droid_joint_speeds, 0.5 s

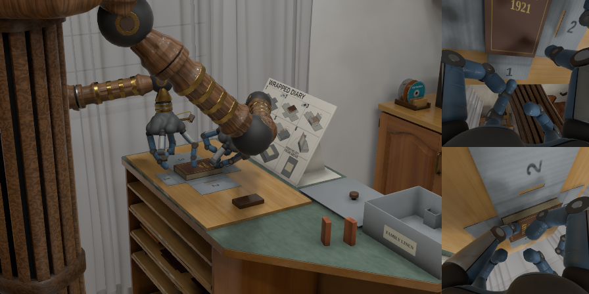R joints 51 44 -81 80 73 -76 -70, 696 -161 49, -1 53 -85, -2 85 53, 14, tips 0 1 178, 34 0 132, 0 34 132, -35 0 132. L joints 26 39 -77 92 -129 96 -12, 578 -40 68, -15 -16 -97, 36 -93 10, 74, tips 0 84 179, 34 0 132, 0 -9 178, -35 0 132. Torso joints 522. Base. Camera -1124 -1107 902, 83 42 -36, 46 -89 0

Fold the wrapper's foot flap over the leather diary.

[0.00, 0.00, 0.00, -0.01, 0.00, 0.00, 0.00, 0.85, 0.000, 0.000, 0.000, 0.000, 0.000, 0.000, 0.000, 0.000, 0.000, 0.000, 0.000, 0.000, 0.75, -0.32, -0.41, 0.43, -0.39, -0.27, -0.19, 0.62, 0.000, 0.000, 0.000, 0.000, 0.000, 0.000, 0.000, 0.000, 0.000, 0.000, 0.000, 0.000, 0.000, 0.000, 0.000, 0.000]
